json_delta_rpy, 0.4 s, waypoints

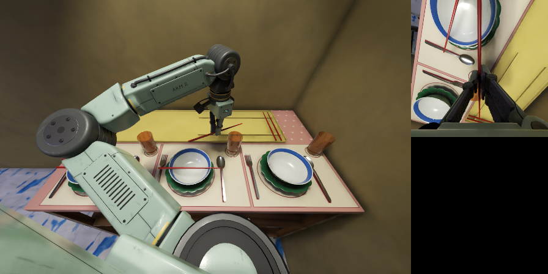R 604 115 162, 1 0 -100, 71 70 0, 5. Base. Head 20 47. Camera 231 27 534, 64 23 -73, 34 -94 0

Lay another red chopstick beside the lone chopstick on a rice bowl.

{"arm": {"position": {"x": -88.3, "y": 63.4, "z": -37.6}, "rotation": {"roll": 0.1, "pitch": 0.5, "yaw": -20.6}, "grip": 0.00}, "head": {"pan": -0.2, "tilt": 0.0}}
